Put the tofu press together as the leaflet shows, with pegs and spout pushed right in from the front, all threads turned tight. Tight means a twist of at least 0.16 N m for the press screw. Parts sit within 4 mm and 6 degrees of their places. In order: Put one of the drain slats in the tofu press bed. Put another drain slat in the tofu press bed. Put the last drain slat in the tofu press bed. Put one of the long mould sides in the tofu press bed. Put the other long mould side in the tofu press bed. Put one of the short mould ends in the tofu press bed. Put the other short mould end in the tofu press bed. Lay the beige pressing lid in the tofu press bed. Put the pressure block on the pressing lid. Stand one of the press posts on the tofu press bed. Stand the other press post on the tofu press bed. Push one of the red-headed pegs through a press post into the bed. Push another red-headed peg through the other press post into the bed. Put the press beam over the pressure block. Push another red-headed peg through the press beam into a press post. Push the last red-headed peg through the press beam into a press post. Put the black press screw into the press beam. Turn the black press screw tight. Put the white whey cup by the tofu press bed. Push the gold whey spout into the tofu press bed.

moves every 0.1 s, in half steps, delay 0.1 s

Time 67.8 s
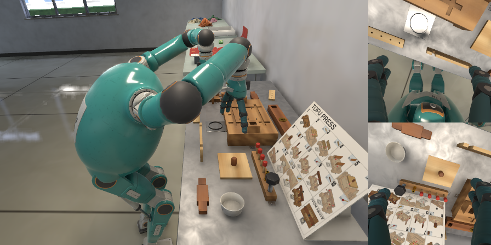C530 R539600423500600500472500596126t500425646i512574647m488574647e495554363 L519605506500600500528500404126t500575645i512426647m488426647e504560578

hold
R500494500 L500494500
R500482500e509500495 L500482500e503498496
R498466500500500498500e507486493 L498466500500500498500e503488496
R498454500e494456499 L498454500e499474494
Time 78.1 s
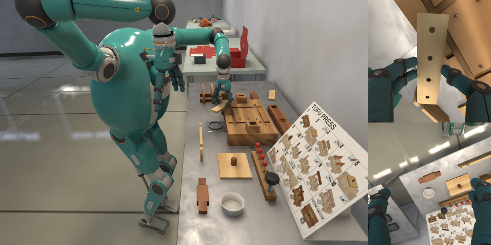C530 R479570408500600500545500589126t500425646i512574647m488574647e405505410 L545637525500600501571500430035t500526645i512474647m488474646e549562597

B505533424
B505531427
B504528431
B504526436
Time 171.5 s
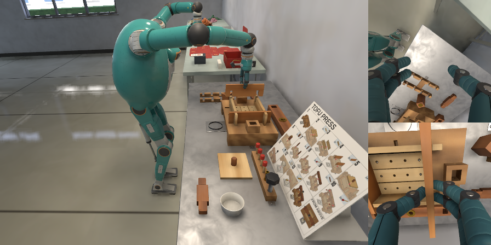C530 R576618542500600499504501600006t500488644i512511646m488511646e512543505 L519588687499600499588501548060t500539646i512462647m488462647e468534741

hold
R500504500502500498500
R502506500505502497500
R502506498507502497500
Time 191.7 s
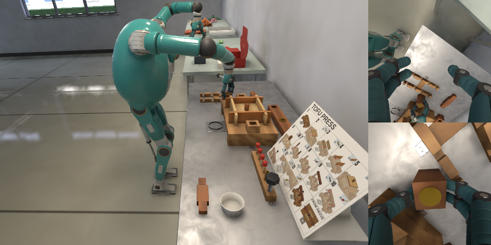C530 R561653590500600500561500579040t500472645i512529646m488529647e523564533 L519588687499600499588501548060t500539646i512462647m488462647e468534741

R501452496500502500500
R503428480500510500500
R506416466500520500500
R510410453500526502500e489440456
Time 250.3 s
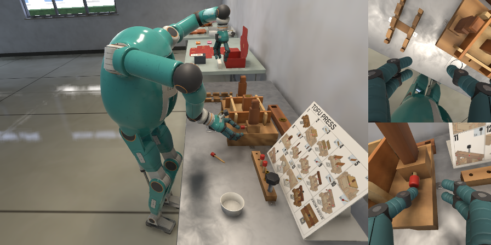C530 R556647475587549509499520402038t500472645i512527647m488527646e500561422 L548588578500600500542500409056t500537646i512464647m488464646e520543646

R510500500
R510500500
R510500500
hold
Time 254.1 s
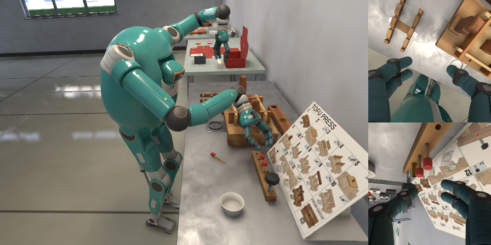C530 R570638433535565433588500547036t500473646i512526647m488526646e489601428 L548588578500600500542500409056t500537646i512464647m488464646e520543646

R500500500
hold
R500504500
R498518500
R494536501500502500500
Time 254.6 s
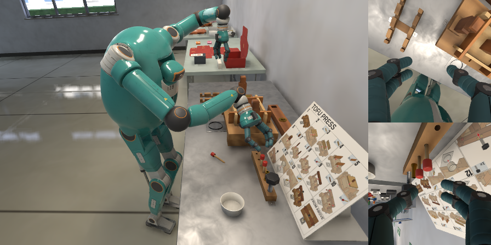C530 R571638433536565433588500547036t500473646i512526647m488526646e488601429 L548588578500600500542500409056t500537646i512464647m488464646e520543646

R496546501
R500548500
R500540498
R498530500
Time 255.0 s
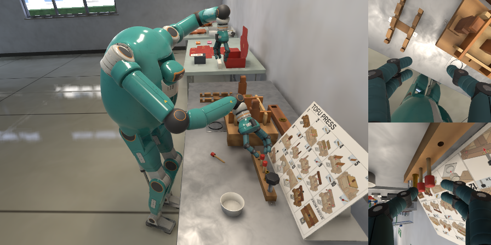C530 R570648433535565432589500546036t500473646i512526647m488526646e487605431 L548588578500600500542500409056t500537646i512464647m488464646e520543646

R500516502
hold
hold
Rt500505500i500496500m500496500
Rt500513500i500488500m500488500
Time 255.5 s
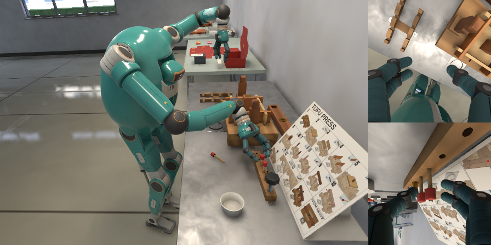C530 R570651433535565433589500547036t500473646i512526647m488526646e487606431 L548588578500600500542500409056t500537646i512464647m488464646e520543646

Rt500513500i500488500
Rt500508500i500489500m500488500
Rt500504498i500497499m500497499
Rt500506497i500497498m500496498
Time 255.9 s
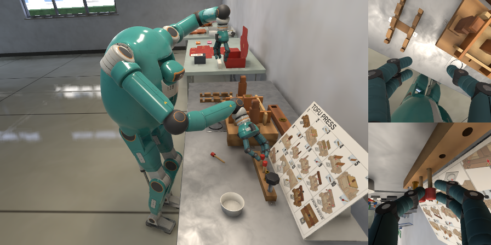C530 R570651433535565433589500547013t500485646i512513647m488515647e487606431 L548588578500600500542500409056t500537646i512464647m488464646e520543646

Rm500497498
Ri500497499m500495498
Rt500505499
Ri500498500
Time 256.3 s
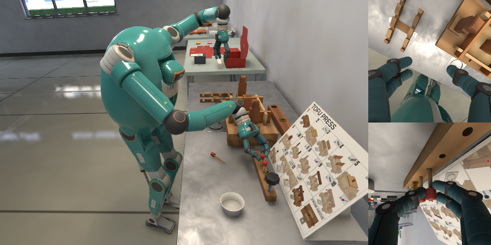C530 R570651433535565433589500547010t500486645i512512645m488516646e487606431 L548588578500600500542500409056t500537646i512464647m488464646e520543646

Rt500503499i500500501m500496499
R500496500t500503499
R500482500i500499500
R500466500
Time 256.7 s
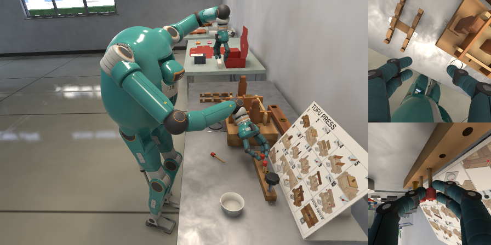C530 R570650433535565433589500547011t500486645i512512646m488516647e487605431 L548588578500600500542500409056t500537646i512464647m488464646e520543646

R500458500
R500450500
R500432500
R498414502e515462482
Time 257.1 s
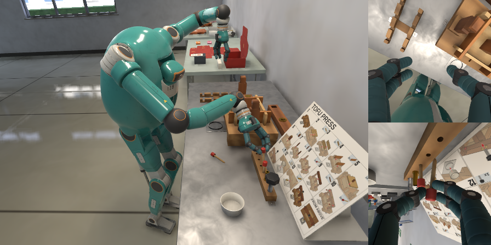C530 R570640433535565433589500546010t500487645i512512646m488515647e488602428 L548588578500600500542500409056t500537646i512464647m488464646e520543646

R497404506
R497400506
R495400505
R495398505e525430482
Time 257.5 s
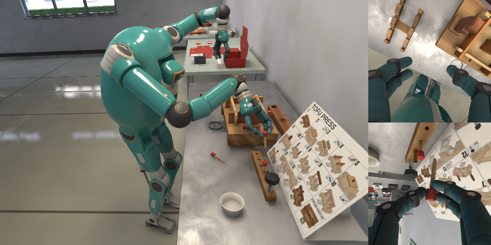C530 R569619434535565433589500546010t500487645i512512646m488515647e492592426 L548588578500600500542500409056t500537646i512464647m488464646e520543646

R497400508m500495498e530384468
R495400507t500503499i500499499e525362470
R493400507t500504499e515366480
R492402509502500502500m500495499e510382491
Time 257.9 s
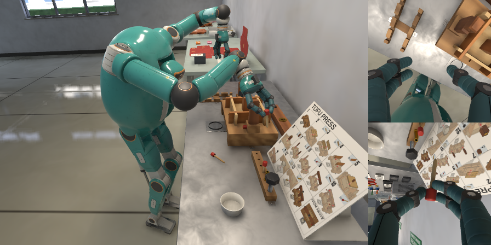C530 R568596435535565432589500546009t500487645i512511646m488515646e497565420 L548588578500600500542500409056t500537646i512464647m488464646e520543646

R492418511i500499500e504406499
R489438514e502428502
R484466524m500494498e501446506
R479496531e503460509
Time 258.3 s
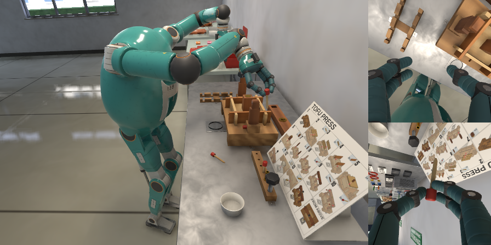C530 R566580438535565433589500546009t500487645i512511646m488515647e498548420 L548588578500600500542500409056t500537646i512464647m488464646e520543646

R484532526e503478507
R491558515e503490505
R497562508e501496504
R498550502e501496504
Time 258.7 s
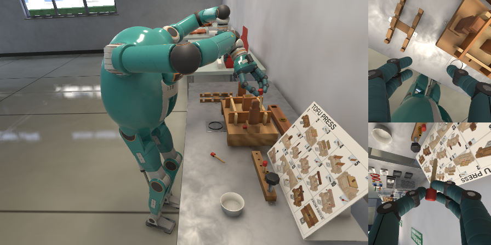C530 R563588443535565433589500546009t500487645i512511646m488515647e499545421 L548588578500600500542500409056t500537646i512464647m488464646e520543646

R498530502e500498502
hold
hold
hold
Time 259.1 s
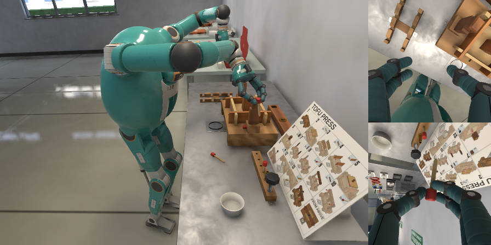C530 R563593443535565433589500546009t500487645i512511646m488515647e499545422 L548588578500600500542500409056t500537646i512464647m488464646e520543646

hold
B500500504
B500500512
B500500521
R500500500 B500500529
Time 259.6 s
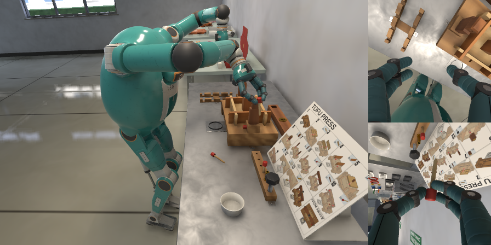C530 R565593446537565434587500548009t500487645i512511646m488515647e502545424 L546588580500600500545500411056t500537646i512464647m488464646e516543648

B500499537
B500499545
B500499552
B500500558
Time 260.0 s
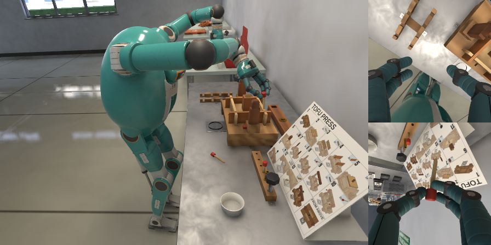C530 R574593460545565439581500559009t500487645i512511646m488515647e516545432 L539588592500600500555500417056t500537646i512464647m488464646e499543656

B500500563
B500499568
B500499573
Ri500498499 B500499576
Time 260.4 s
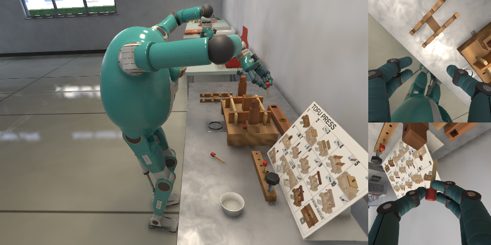C530 R584593487556565449568500574009t500487645i512511646m488515647e534545448 L524588609500600500571500429056t500537646i512464647m488464646e471543664

B500499578
B499499580
B499499581
B500499580
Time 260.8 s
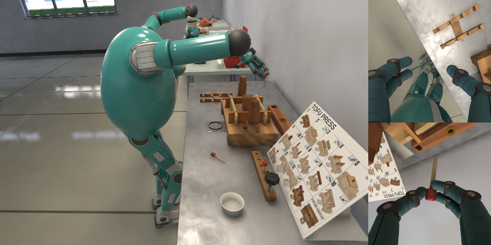C530 R590593521567565464548500588009t500487645i512511645m488515646e550545471 L502588624500600500586500449056t500537646i512464647m488464646e436543665

B500499580
B500499577
B500499574
B500499570
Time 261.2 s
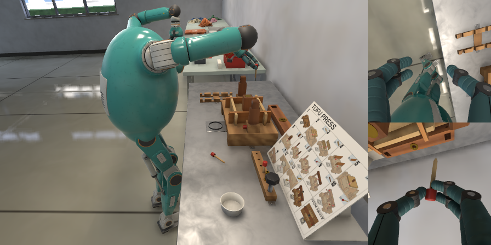C530 R587593555573565481525500597009t500487645i512511645m488515646e560545496 L477588634500600500596500471056t500537646i512464647m488464646e404543658

B500500566
B500500561
B500499554
B500499547
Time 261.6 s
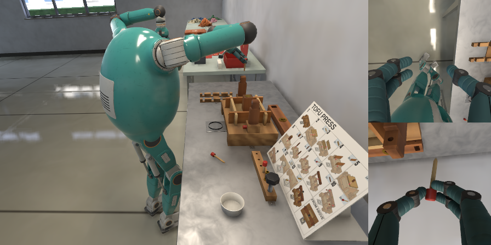C530 R578593582576565496506500600009t500487645i512511645m488515646e564545518 L455588638500600500600500490056t500537646i512464647m488464646e380543647

B500500541
B500500533
B500500524
B500500516
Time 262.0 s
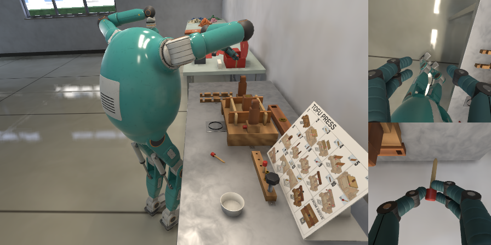C530 R571593597576565505494500600009t500487645i512511645m488515646e564545530 L442588638500600500600500502056t500537646i512464647m488464646e367543639

B500500508
hold
hold
hold
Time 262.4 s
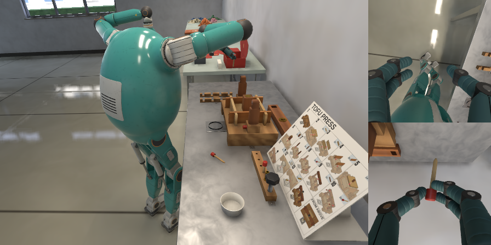C530 R570593599576565506492500600009t500487645i512511645m488515646e564545532 L439588638500600500600500504056t500537646i512464647m488464646e366543638

hold
R495506493488492500500e498484500
R488512486476482500500e494468501
R481514479467474501500e488452502
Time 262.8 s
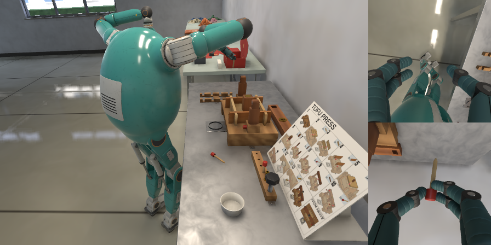C530 R568594598575566505485509598009t500487645i512511645m488515646e564541532 L439588638500600500600500504056t500537646i512464647m488464646e366543638

R478518472459470501500e483442503
R479520470453466500500e485460506
R479522470451466502500e491484505
R478522472453466502500e495492505
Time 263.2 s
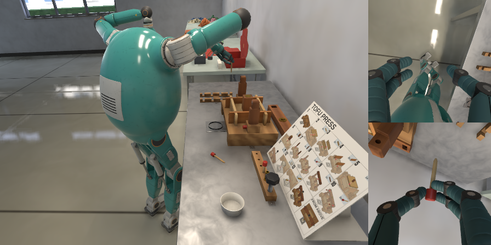C530 R564599591574567501462540583009t500487645i512511645m488515646e561533533 L439588638500600500600500504056t500537646i512464647m488464646e366543638

R478522472453464502500
R477522470453464502500
R477518470453464502500
R478522472455464503500
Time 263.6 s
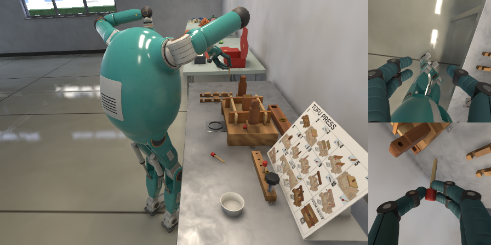C530 R559603585573568497443564551009t500487645i512511645m488515646e560532534 L439588638500600500600500504056t500537646i512464647m488464646e366543638

R479524470453464504500
R478524472452464506500
R482524475454464507500
R484528477456464507500
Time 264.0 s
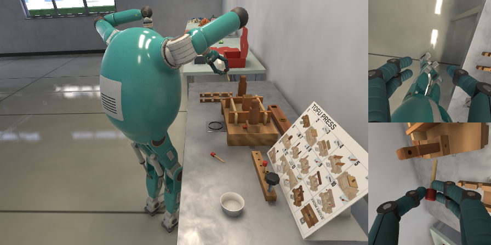C530 R554609578572569492431572508009t500487645i512511645m488515646e559533536 L439588638500600500600500504056t500537646i512464647m488464646e366543638

R485532479456464509500
R485534481456462511500
R487534484456462511500e492506513
R488536484456462511500
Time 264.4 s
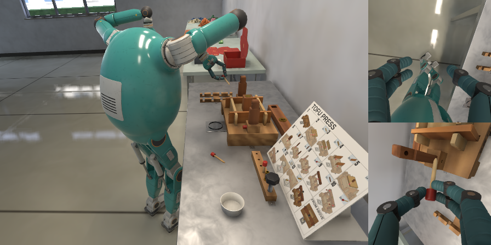C530 R551616574570571488430563465009t500487645i512511645m488515646e558535538 L439588638500600500600500504056t500537646i512464647m488464646e366543638

R488536484456462511500
R488538484456462511500
R488538486458462511500
R490538486457462513500
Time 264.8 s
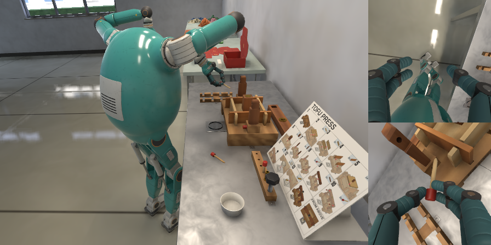C530 R548624571568572484442539428009t500487645i512511645m488515646e556538541 L439588638500600500600500504056t500537646i512464647m488464646e366543638

R490538486455462513500
R490538488458462511500
R490538488458462511500
R490540488455462513500
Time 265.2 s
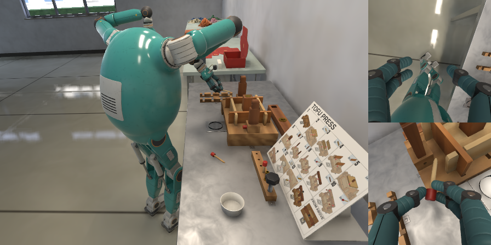C530 R546633568567572479464506407009t500487645i512511645m488515646e554543545 L439588638500600500600500504056t500537646i512464647m488464646e366543638

R490540486455462513500
R492538488457462513500
R498536489462466512500m500493498
R514528490472474510500
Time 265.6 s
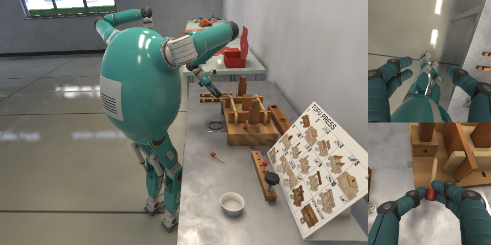C530 R545641565566570474491472404009t500487645i512511645m488515646e551549549 L439588638500600500600500504056t500537646i512464647m488464646e366543638

R527518494481484505500
R521508497491492503500
hold
hold
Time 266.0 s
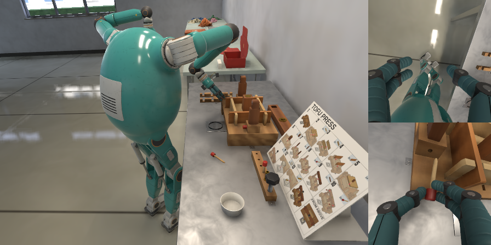C530 R549644564567570473500464407009t500487645i512511645m488514647e552550548 L439588638500600500600500504056t500537646i512464647m488464646e366543638

hold
R502500500500496502500
R506502499497488504500
R511502498495484505500e503488494
